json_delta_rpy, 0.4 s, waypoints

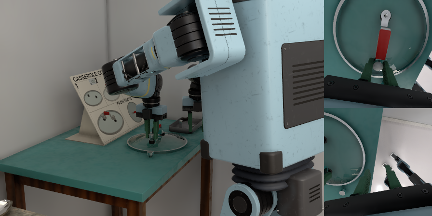R 361 -109 83, 1 -1 -100, -66 -75 0, 38. L 482 14 49, 0 -1 -100, -91 -42 0, 23. Base. Camera -700 906 528, 76 -60 -24, -62 -78 0

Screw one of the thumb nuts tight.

{"right": {"position": {"x": 0.1, "y": 0.1, "z": 0.0}}, "left": {"position": {"x": 0.0, "y": 0.3, "z": 0.0}, "rotation": {"roll": 0.4, "pitch": -0.2, "yaw": -32.2}, "grip": 0.30}, "base": {"forward": 0.0, "left": -0.1, "turn_left": 0.0}}
